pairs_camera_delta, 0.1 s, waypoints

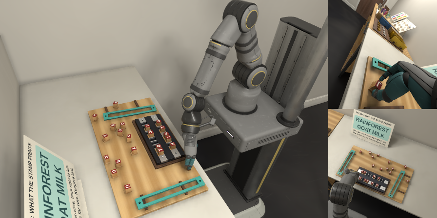R 90 192 896, -5 77 64, -13 63 -77, 15, tips 13 20 105, 13 59 105, 5 36 62. Base. Camera 754, 5 -77 -63

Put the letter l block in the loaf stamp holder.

position x=-1 y=+2 z=+2 rotation rx=-0.5 ry=-0.1 rz=-0.3 grip=-9 thumb thumb_x=+0 thumb_y=+7 thumb_z=+0 index index_x=+0 index_y=-7 index_z=+0 middle middle_x=+0 middle_y=+0 middle_z=+0 | base forward=+1 left=+0 turn_left=+0.0
